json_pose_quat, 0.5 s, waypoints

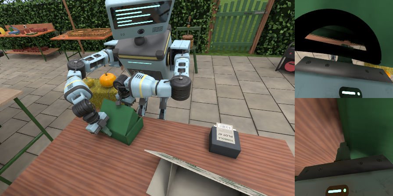R 597 -34 54, -10 36 -93, -99 9 14, 0. L 410 0 76, -5 0 -100, -15 -99 1, 0. Base. Camera 944 380 657, -72 -33 -62, -35 93 -9
{"right": {"position": [0.597, -0.034, 0.054], "rotation": [0.083, -0.652, 0.734, 0.171], "gripper": 0.000}, "left": {"position": [0.410, 0.000, 0.076], "rotation": [0.003, 0.997, -0.077, -0.023], "gripper": 0.000}, "base": [0.000, 0.000, 0.000]}

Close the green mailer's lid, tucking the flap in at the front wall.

{"right": {"position": [0.595, -0.034, 0.027], "rotation": [0.112, -0.648, 0.741, 0.136]}, "left": {"position": [0.410, 0.000, 0.035], "rotation": [0.006, 0.997, -0.075, 0.026]}}
